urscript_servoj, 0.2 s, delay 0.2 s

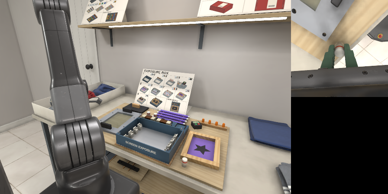R joints -59 42 102 0 36 104, 335 329 838, 0 0 -100, -71 -70 0, 19. Torso joints 449. Base. Camera -158 -326 1286, 82 46 -34, 49 -87 0
servoj([-1.0256, 0.7355, 1.7758, -0.0018, 0.6319, 1.8176])
rq_move(210)
set_torso([0.449])
set_base([0.000, 0.000, 0.0000])

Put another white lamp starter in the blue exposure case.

servoj([-1.0111, 0.6925, 1.7760, -0.0021, 0.6742, 1.8035])
rq_move(229)
set_base([0.000, 0.000, -0.0006])
